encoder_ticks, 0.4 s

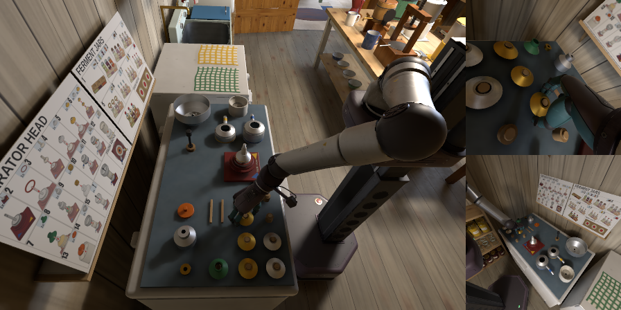R joints -58 78 -37 107 -26 -42 58, 483 224 32, 1 1 -100, 88 48 1, 55, tips 15 11 124, 24 81 126, 6 81 126, -10 40 64, -21 39 58. Torso joints 883. Base. Camera 562 585 801, -4 -64 -77, -100 1 4
1383,2933,1630,3262,1753,1575,2706,55,15,11,124,24,81,126,6,81,126,-10,40,64,-21,39,58,883,0,0,2048

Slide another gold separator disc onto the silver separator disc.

1388,2837,1616,3314,1682,1596,2714,52,15,13,124,24,80,125,6,81,126,-10,40,64,-21,39,59,883,0,0,2048
